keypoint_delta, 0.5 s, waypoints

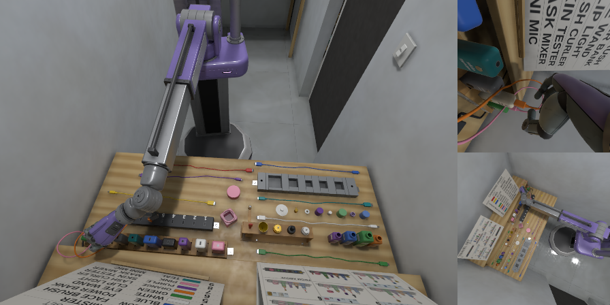R -444 734 183, -83 51 22, -28 -5 -96, 9, tips 17 28 104, 18 68 105, 6 36 86, -8 32 78, -18 32 69. Base. Camera 891, -2 83 55, 100 2 0

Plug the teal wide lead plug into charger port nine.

R508494503502500505499499496t500499500i500500500m500500500r500500500l500501501 B500500500
